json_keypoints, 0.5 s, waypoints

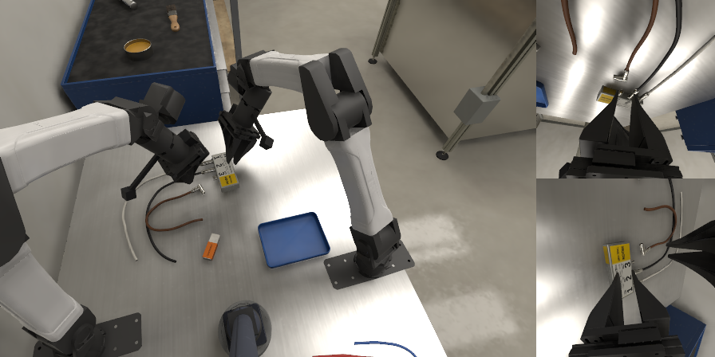R 388 -59 65, -21 59 -78, -15 77 62, 20. L 360 64 68, 19 -38 -91, 94 34 5, 24. Camera -90 -20 636, 56 -16 -81, -27 -96 0
{"right": {"points": [413.5, -129.5, 158.4, 391.1, -74.2, 52.4, 385.2, -43.2, 77.4]}, "left": {"points": [338.1, 109.4, 177.4, 380.9, 71.7, 69.6, 339.9, 57.1, 67.3]}}

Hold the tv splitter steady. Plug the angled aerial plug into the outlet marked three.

{"right": {"points": [415.6, -137.0, 157.9, 390.4, -80.5, 53.1, 388.5, -49.1, 78.2]}, "left": {"points": [337.7, 105.2, 163.7, 380.7, 66.4, 56.4, 339.6, 52.4, 53.7]}}
